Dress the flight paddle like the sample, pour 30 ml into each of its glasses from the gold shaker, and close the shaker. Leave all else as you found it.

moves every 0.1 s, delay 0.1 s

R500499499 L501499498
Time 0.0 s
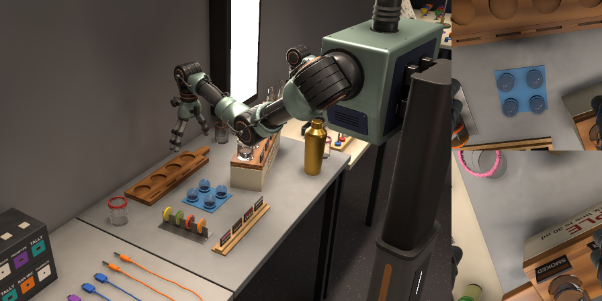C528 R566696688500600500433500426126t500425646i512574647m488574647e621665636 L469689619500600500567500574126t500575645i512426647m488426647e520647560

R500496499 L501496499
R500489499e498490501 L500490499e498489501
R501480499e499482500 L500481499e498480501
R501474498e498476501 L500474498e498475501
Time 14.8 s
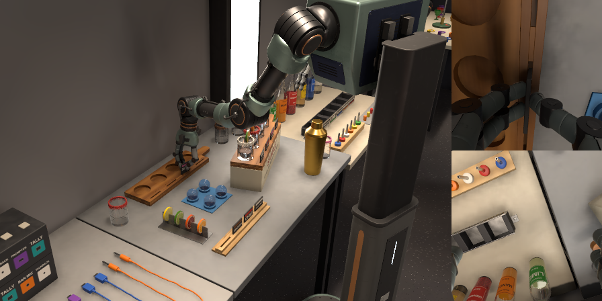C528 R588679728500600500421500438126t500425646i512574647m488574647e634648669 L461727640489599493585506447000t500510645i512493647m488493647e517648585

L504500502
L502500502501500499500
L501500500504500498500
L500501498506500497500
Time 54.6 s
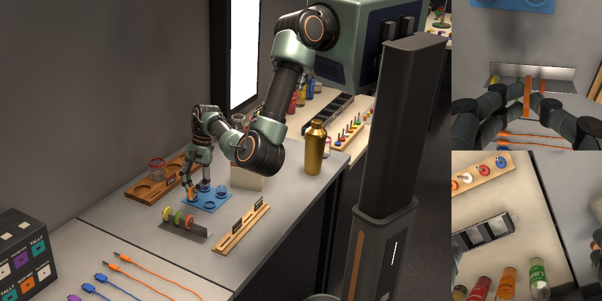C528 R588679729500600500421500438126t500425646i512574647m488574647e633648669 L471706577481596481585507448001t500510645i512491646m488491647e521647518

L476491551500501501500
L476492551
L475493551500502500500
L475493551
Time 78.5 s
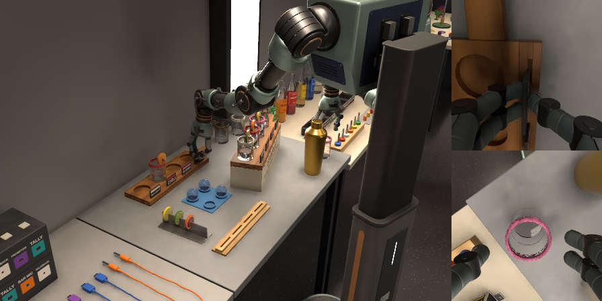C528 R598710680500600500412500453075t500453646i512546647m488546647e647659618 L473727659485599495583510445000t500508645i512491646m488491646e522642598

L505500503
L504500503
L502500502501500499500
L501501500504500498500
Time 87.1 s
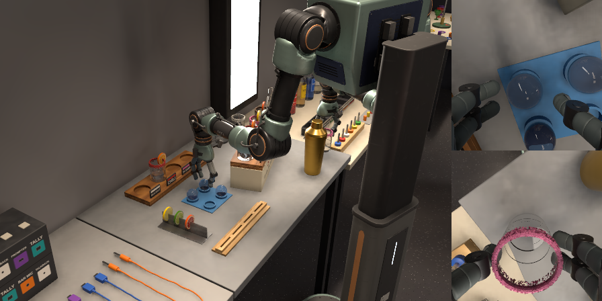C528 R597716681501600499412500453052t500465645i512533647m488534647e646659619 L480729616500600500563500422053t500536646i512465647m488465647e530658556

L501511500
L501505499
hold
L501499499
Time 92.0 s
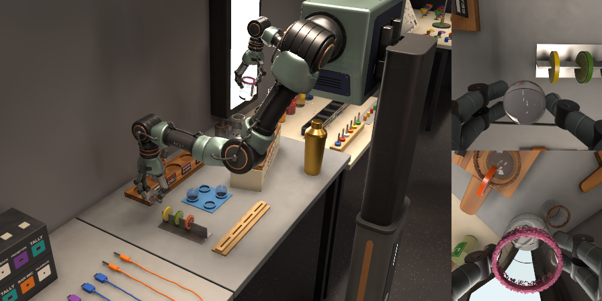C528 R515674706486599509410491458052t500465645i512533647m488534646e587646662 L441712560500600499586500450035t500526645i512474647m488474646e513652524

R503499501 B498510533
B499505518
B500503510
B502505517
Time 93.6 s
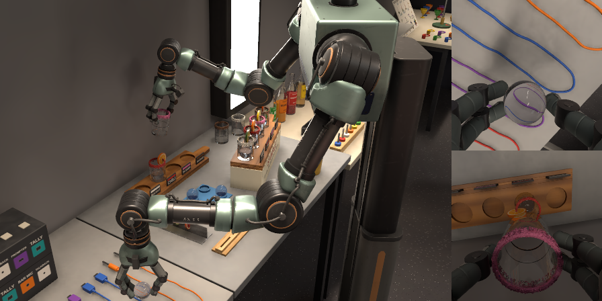C528 R443674630483599501442491419052t500465645i512533647m488534646e527646627 L450713466500600499600500498035t500526645i512474647m488474646e530652470

hold
hold
hold
hold
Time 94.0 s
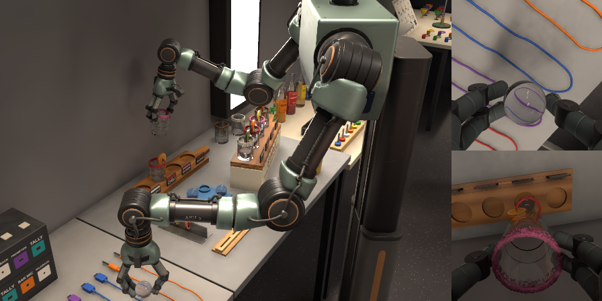C528 R444674632483599501442490419052t500465645i512533647m488534647e528645627 L450712468500600499600500498035t500526645i512474647m488474646e530652470

hold
hold
hold
hold
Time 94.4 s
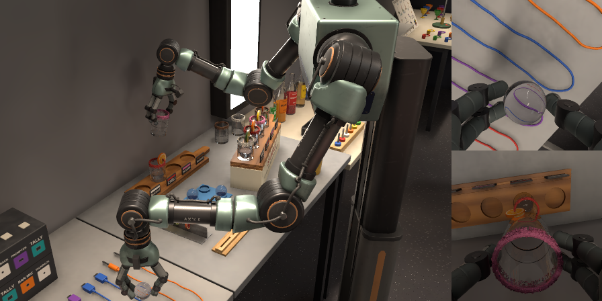C528 R443674631483599501442490419052t500465645i512533647m488534646e527645627 L450712467500600499600500498035t500526645i512474647m488474646e530652470

R505507506500505499500
R509517510500511498500
R513528516501517496500
R517534521501521494500
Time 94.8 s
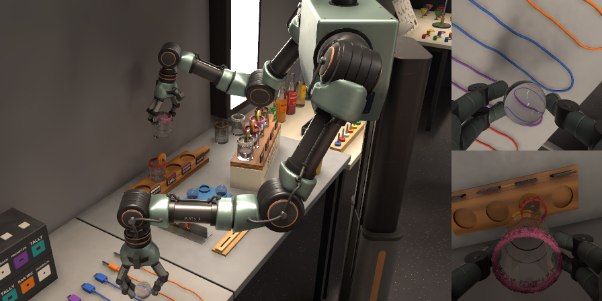C528 R446681635486599503431493428052t500465645i512533647m488534646e530646629 L450712467500600499600500498035t500526645i512474647m488474646e530652470

R520538525502525492500
R519539526502527492500
R509542523498529494500
R498543518495529497500
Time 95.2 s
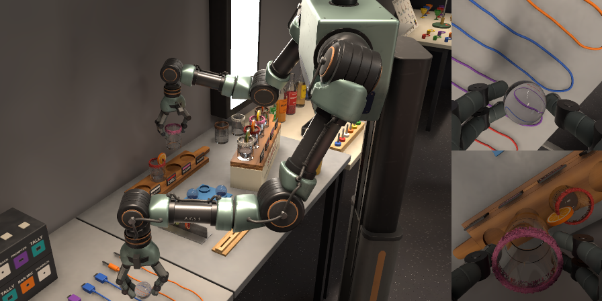C528 R453698646499600506408502460052t500465645i512533647m488534646e532646631 L450712467500600499600500498035t500526645i512474647m488474646e530652470

R493541512495525500500
R493535506496517501500
R496525502498509501500
R499515500499503501500
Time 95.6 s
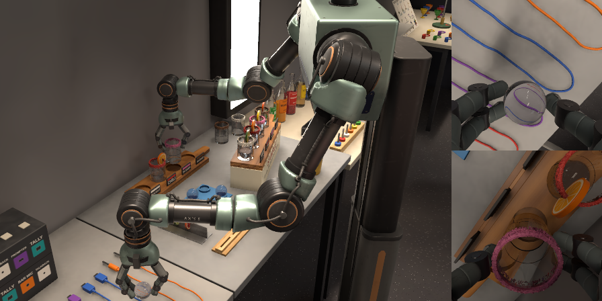C528 R450714649501600500401501486052t500465645i512533647m488534646e526643631 L450712467500600499600500498035t500526645i512474647m488474646e530652470

R501505499
hold
hold
hold
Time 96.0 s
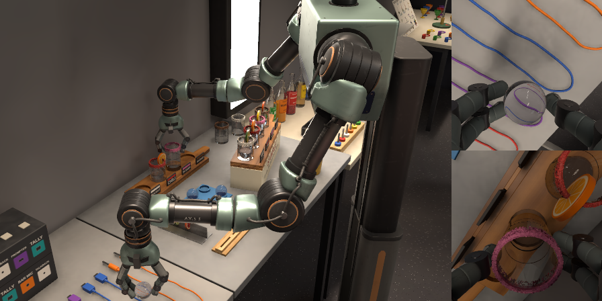C528 R450716649500600500401500486052t500465645i512533647m488534646e526643630 L450712467500600499600500498035t500526645i512474647m488474646e530652470

R501499499
hold
R501499499
R501500500
R501502500
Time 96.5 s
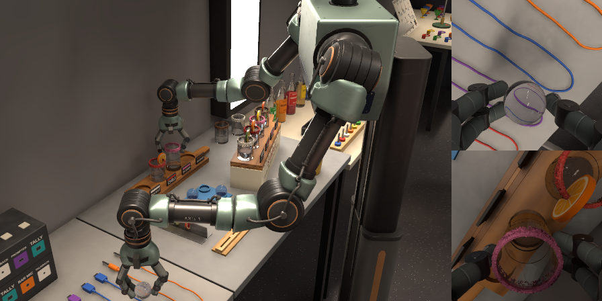C528 R449716649500600500401500486052t500465645i512533647m488534646e526643630 L450712467500600499600500498035t500526645i512474647m488474646e530652470

R501502499
R501503499
R501503500
R502504500
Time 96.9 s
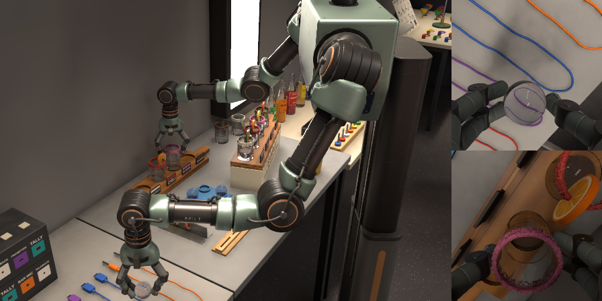C528 R449718649500600500401500486052t500465645i512533647m488534646e525643630 L450712467500600499600500498035t500526645i512474647m488474646e530652470

R501505500
R502506499
R501504499
R501502500
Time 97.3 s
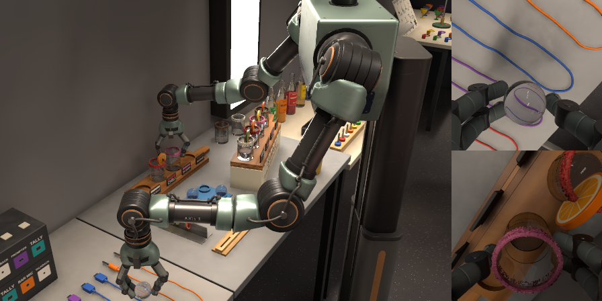C528 R449721649500600500401500486052t500465645i512533647m488534646e524643629 L450712467500600499600500498035t500526645i512474647m488474646e530652470

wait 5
R502499499
hold
hold
hold
Rt500504500i500498500m500497500
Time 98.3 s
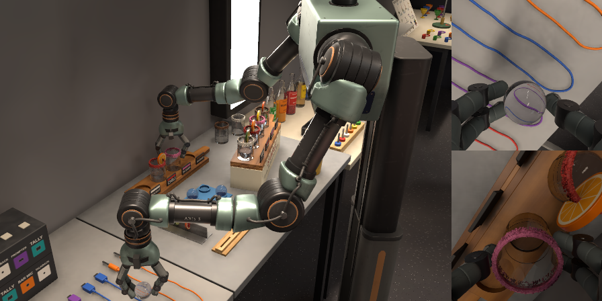C528 R449721649500600500401500486053t500464646i512534647m488534647e524643629 L450712467500600499600500498035t500526645i512474647m488474646e530652470

Rt500499500i500499500m500499500
Rt500498500i500502500m500502500
Rt500497500i500503500m500503500
Rt500497500i500504500m500504500
Rt500493500i500508500m500507500
hold
Rt500496500
Rm500502500 Lt500494499i500506498m500504500
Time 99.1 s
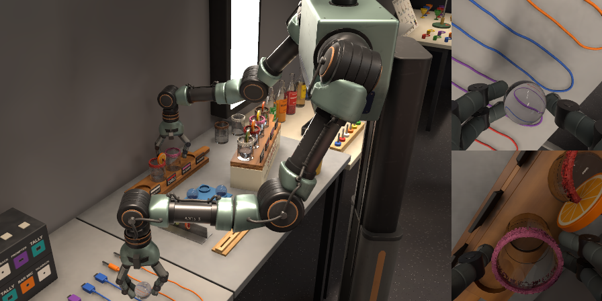C528 R449722649500600500401500486068t500457646i512542647m488541647e524643629 L450712467500600499600500498035t500526645i512474647m488474646e530652470

hold
hold
hold
R502490499t500497500i500503500m500504500
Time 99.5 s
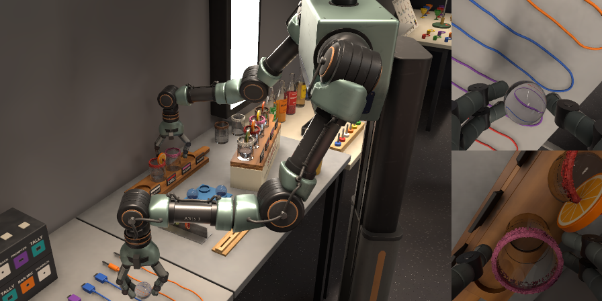C528 R449722649500600500401500486069t500456646i512543647m488542647e524643629 L450712467500600499600500498035t500526646i512474646m488474647e530652470

R502480500
R502474501m500503500
R504473503
R512477514501503499500i500501500
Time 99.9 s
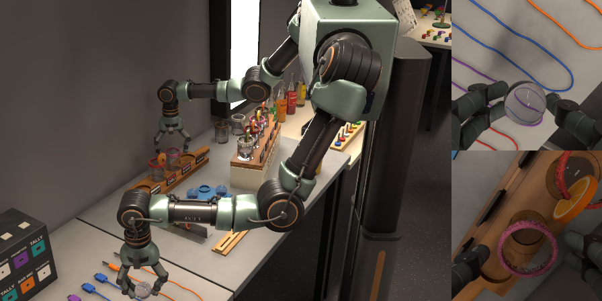C528 R450715649500600500401500486074t500454646i512545647m488546647e526644631 L450712467500600499600500498035t500526646i512474646m488474647e530652470

R522484528503505499500
R530492539505507500500
R533498544505507500500
R534501545505507500500
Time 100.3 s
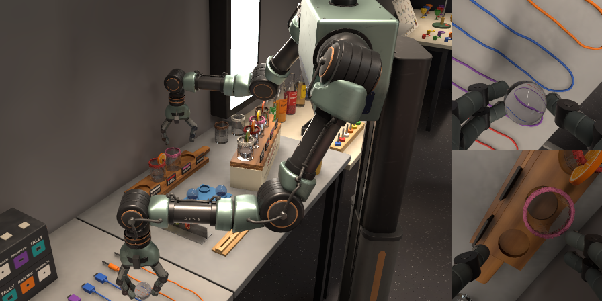C528 R459708661501600505400501493075t500453646i512546647m488546647e537644642 L450712467500600499600500498035t500526646i512474646m488474647e530652470

R533501545506507500500
R533501544506507500500
R533501544505507500500
R534501545506508500500
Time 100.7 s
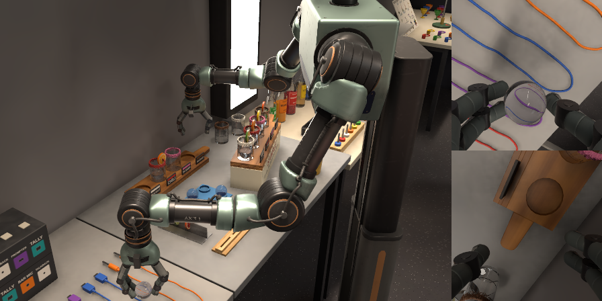C528 R472709681502599513400501504075t500453646i512546647m488546647e549639653 L450712467500600499600500498035t500526646i512474646m488474647e530652470

R533501543506508500500
R534501544506507500500
R532501542505507500500
R528501536504506500500
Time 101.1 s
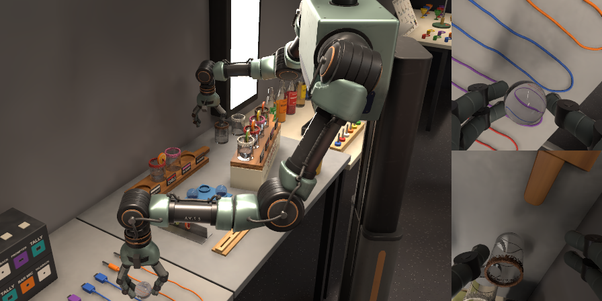C528 R486710700503598520401500514075t500453646i512546647m488546647e557633662 L450712467500600499600500498035t500526646i512474646m488474647e530652470

R523500529504505499500
R516499520503503499500
R510499512502502500500
R505499505
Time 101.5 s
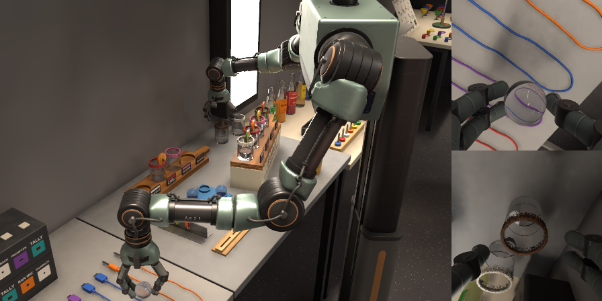C528 R494711711505597524402500520075t500453646i512546647m488546647e560630665 L450712467500600499600500498035t500526646i512474646m488474647e530652470

hold
hold
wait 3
R501498498
hold
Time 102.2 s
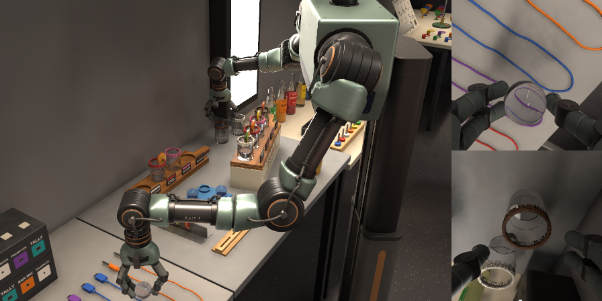C528 R495711713505597525402500521075t500453646i512546647m488546647e560629665 L450712467500600499600500498035t500526646i512474646m488474647e530652470

hold
hold
R501510498
R501521497
R501527496
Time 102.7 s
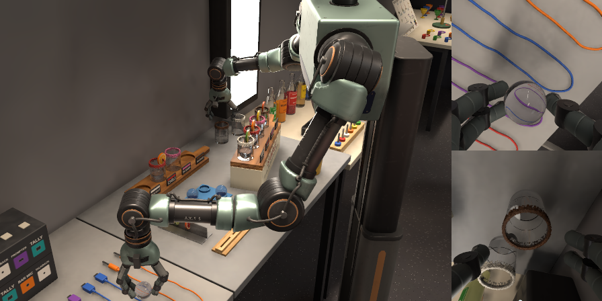C528 R495712712505597525402500521075t500453646i512546647m488546647e560630664 L450712467500600499600500498035t500526646i512474646m488474647e530652470

R501525498
R501519499
R501511499
R501505498
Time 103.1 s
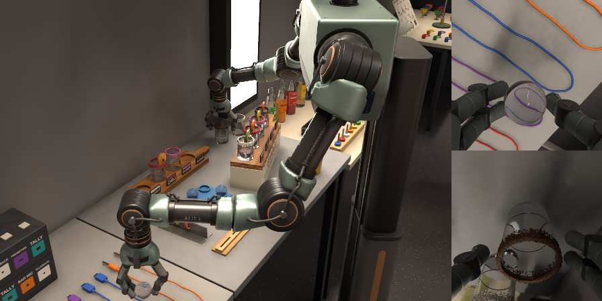C528 R495723712506597525402500521075t500453646i512546647m488546647e554636658 L450712467500600499600500498035t500526646i512474646m488474647e530652470

hold
hold
hold
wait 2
R501498501
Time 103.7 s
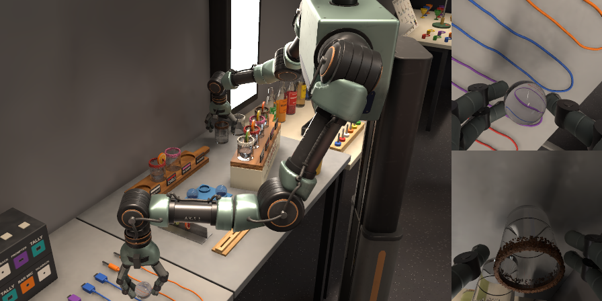C528 R495724711505597525402500521075t500453646i512546647m488546647e554636658 L450712467500600499600500498035t500526646i512474646m488474647e530652470

hold
hold
hold
Rt500508500i500492500m500492500
Rt500511500i500488500m500488500 Li500505499m500504498
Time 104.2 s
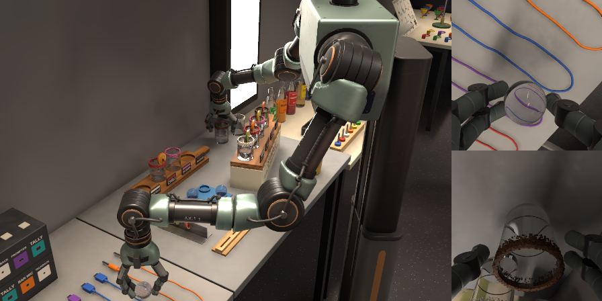C528 R495724712505597525402500521072t500455646i512544647m488544647e554636658 L450712467500600499600500498035t500526646i512474646m488474647e530652470

Rt500511500i500488500m500488500
Rt500501500i500499500m500499500
Rt500505499i500497499m500497499
Rt500507499i500495499m500495499
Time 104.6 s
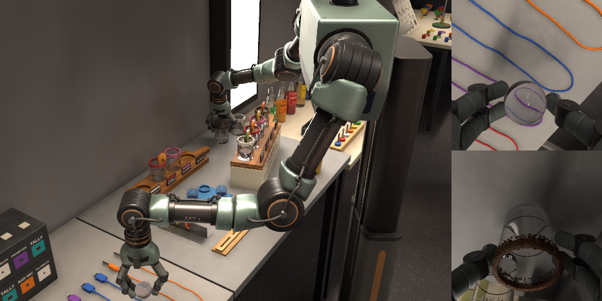C528 R495724712505597525402500521054t500464645i512535646m488535646e554636658 L450712467500600499600500498035t500526646i512474646m488474646e530652470

Rt500508499i500494499
Ri500494500m500495500
Rm500494500
hold
Rt500507499m500495499
R500493498
R499482496
R492476488
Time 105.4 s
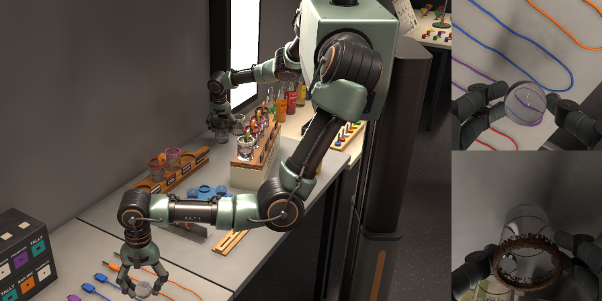C528 R494723712505597525402500521052t500465646i512534647m488534646e555635659 L450712467500600499600500498035t500526646i512474646m488474646e530652470

R482477473
R473483461
R468488456
R466491454
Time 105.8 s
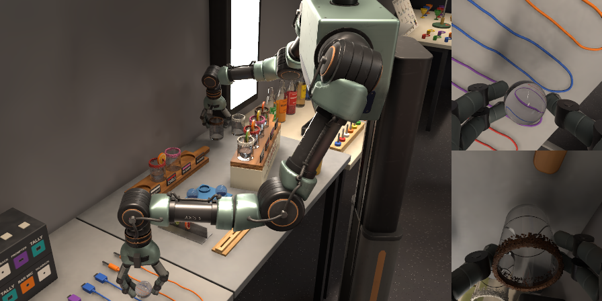C528 R486715700505597525402500521052t500465646i512534647m488534646e553638656 L450712467500600499600500498035t500526646i512474646m488474646e530652470

R466491455
R467491454500499500500
R468492456
R470495459
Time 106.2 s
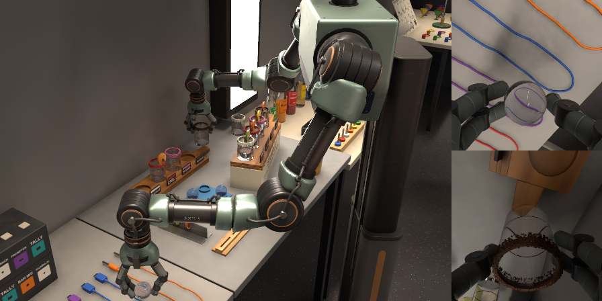C528 R471712681505597525402500520052t500465646i512534647m488534646e543644645 L450712467500600499600500498035t500526646i512474646m488474646e530652470

R473501463
R482508473
R491512485
R499510496
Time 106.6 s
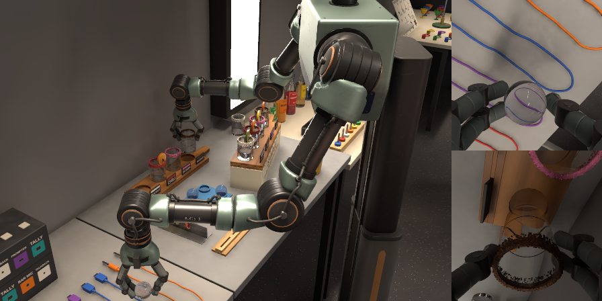C528 R462713669505597525402500520052t500465646i512534647m488534646e536646636 L450712467500600499600500498035t500526646i512474646m488474646e530652470

hold
R502500500
hold
hold
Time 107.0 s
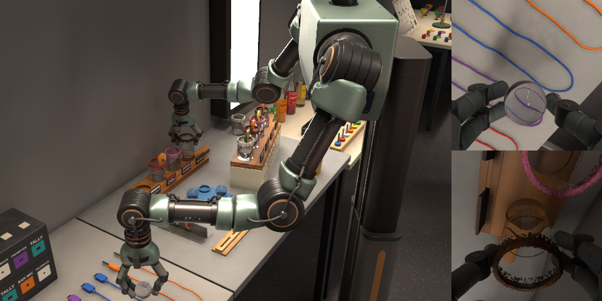C528 R461716668505597525402500520052t500465646i512534647m488534646e535646634 L450712467500600499600500498035t500526646i512474646m488474646e530652470

hold
R501500500
R502501501499500501500
R502502501498500501500
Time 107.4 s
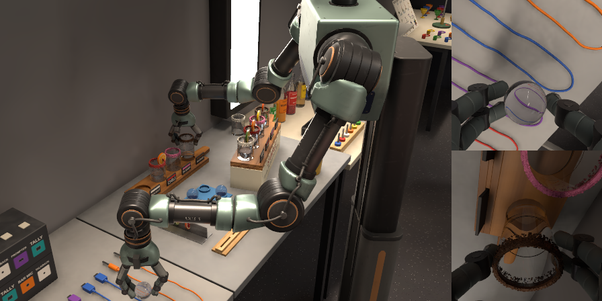C528 R461717668505597525402500520052t500465646i512534647m488534646e535646635 L450712467500600499600500498035t500526646i512474646m488474646e530652470

R502503500498500501500
R501503499
R501504499
R501505499
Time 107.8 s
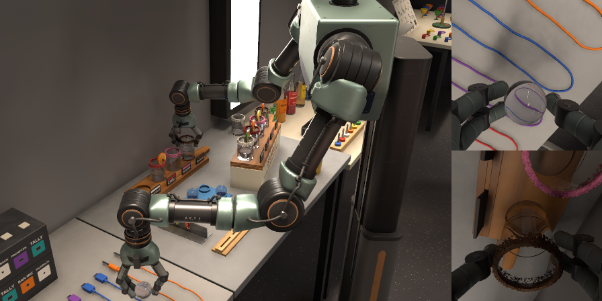C528 R461718668504597523402499520052t500465646i512534647m488534646e535646635 L450712467500600499600500498035t500526646i512474646m488474646e530652470

R501506499
R501505500
R501503500
R501500500
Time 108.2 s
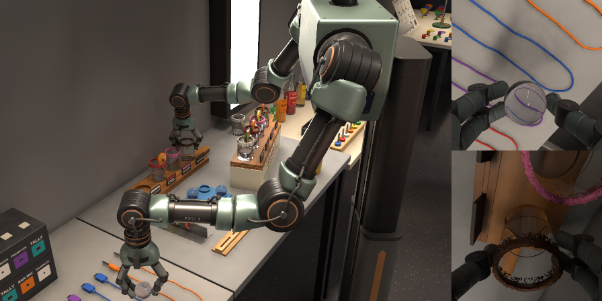C528 R461722668504597523402500520052t500465646i512534647m488534646e534646634 L450712467500600499600500498035t500526646i512474646m488474646e530652470

hold
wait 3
R502500499
hold
hold
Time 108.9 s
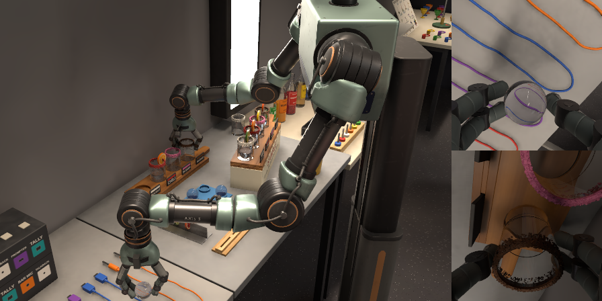C528 R461722668504597523402499520052t500465645i512534647m488534646e534646634 L450712467500600499600500498035t500526646i512474646m488474646e530652470

hold
R501500500t500503500i500497500m500498500
Rt500499500i500500501m500500501
Rt500498500i500502500m500502500
Rt500497500i500503500m500503500
Rt500497500i500504500m500504500
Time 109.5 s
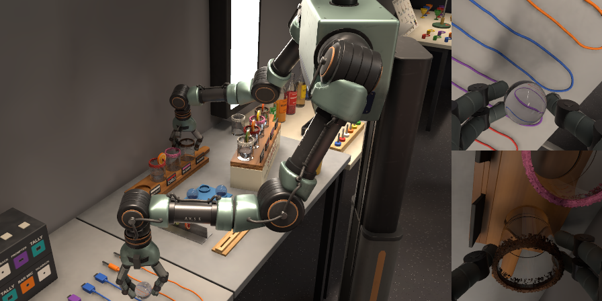C528 R461722668504597523402499520055t500463646i512536647m488535647e534646634 L450712467500600499600500498035t500526646i512474646m488474646e530652470

Rt500493500i500507500m500507500
hold
hold
hold
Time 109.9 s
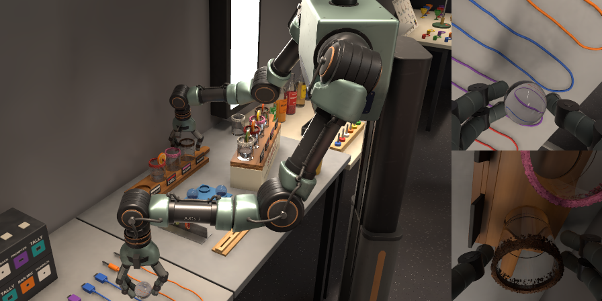C528 R461722668504597523402499520068t500457646i512543647m488542647e534646634 L450712467500600499600500498035t500526646i512474646m488474646e530652470

hold
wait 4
R501495499
R501488499 Lt500493498i500504500m500503500
R502481500
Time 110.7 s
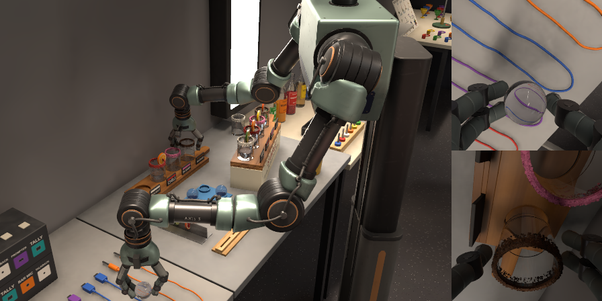C528 R461720668504597523402499520069t500456646i512543647m488542647e534646634 L450712467500600499600500498035t500526646i512474646m488474646e530652470

R502477500
R501477500
R501481499
R501487500
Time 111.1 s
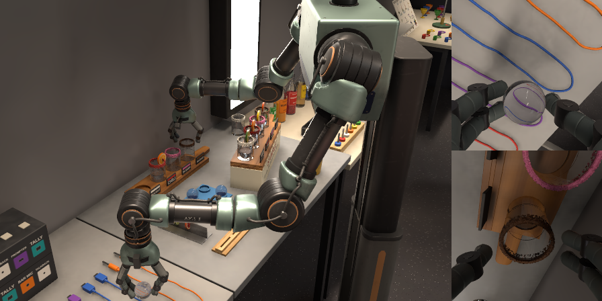C528 R461712668504597523402499520069t500456646i512543647m488542647e536646637 L450712467500600499600500498035t500525645i512473647m488473647e530652470

hold
R501498499
Li500506498m500505499
hold
